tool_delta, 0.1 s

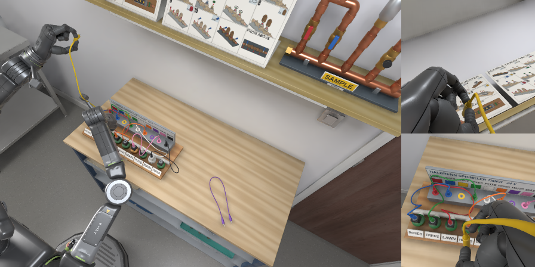R -378 946 645, -52 85 4, 62 35 70, 13, tips 17 27 106, 17 67 108, 6 44 74, -10 40 66, -21 39 60. L -360 512 707, 81 17 57, -14 99 -10, 1, tips 18 -34 106, 19 -56 108, 6 -45 63, -10 -42 56, -22 -42 51. Base. Camera 2035, 9 83 56, 99 -10 0

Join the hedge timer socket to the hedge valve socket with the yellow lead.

R502500501500500500501t500500501i500499500m500500500r500500500l500500500 L501500500500500500499t501495498i501506496m500500500r500500500l500500500 B500500500
